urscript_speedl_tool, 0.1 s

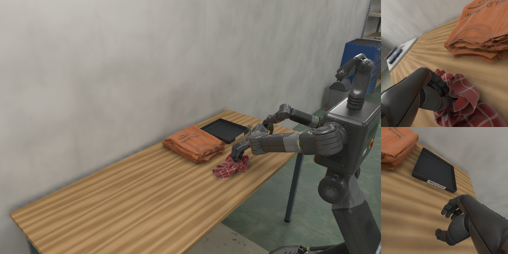R 513 874 1739, 0 100 0, -47 0 88, 36, tips 15 21 124, 21 72 125, 4 72 125, -13 73 122, -27 75 109. L 292 940 1528, -8 100 -2, 97 9 22, 5, tips 15 -37 125, 21 -57 126, 4 -56 126, -13 -59 122, -28 -60 110. Base. Camera 992, 1 43 90, 100 -2 0

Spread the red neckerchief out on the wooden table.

speedl(in_tool([0.000, 0.000, 0.000, 0.00, 0.00, 0.00]), a=5) # right
rq_move(158) # right
set_thumb([0.000, 0.000, 0.000]) # right
set_index([0.000, 0.000, 0.000]) # right
set_middle([0.000, 0.000, 0.000]) # right
set_ring([0.000, 0.000, 0.000]) # right
set_little([0.000, 0.000, 0.000]) # right
speedl(in_tool([0.000, 0.000, 0.000, 0.05, 0.07, 0.08]), a=5) # left
rq_move(255) # left
set_thumb([0.000, 0.000, 0.000]) # left
set_index([0.000, 0.009, 0.009]) # left
set_middle([0.000, 0.023, -0.001]) # left
set_ring([0.000, 0.014, 0.000]) # left
set_little([-0.009, 0.017, 0.000]) # left
set_base([0.000, 0.000, 0.00])
